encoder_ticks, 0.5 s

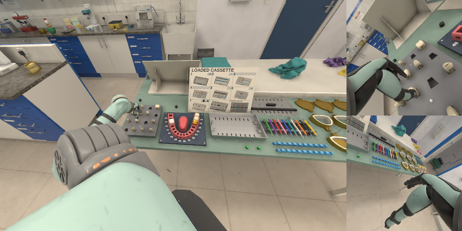R joints 36 -12 18 130 59 -164 56, 438 -224 1041, 0 0 -100, 100 0 0, 81, tips 13 -10 103, 18 89 104, 3 90 105. L joints -30 37 40 110 55 -78 52, 209 634 875, 0 -1 -100, -62 -78 1, 22, tips 13 -15 104, 13 -63 106, 5 -36 62. Torso joints 301. Base. Head 52 45. Camera 76 66 1430, 39 55 -74, 78 -62 -5
2453,1907,2255,3532,2717,183,2689,81,13,-10,103,18,89,104,3,90,105,1705,2470,2500,3295,2679,1159,2636,22,13,-15,104,13,-63,106,5,-36,62,301,0,0,2048,2634,2559

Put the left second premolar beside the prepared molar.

2453,1907,2255,3533,2717,183,2689,81,13,-10,103,18,89,104,3,90,105,1692,2451,2481,3199,2681,1314,2456,22,13,-15,104,13,-63,105,5,-36,62,301,0,0,2048,2633,2559
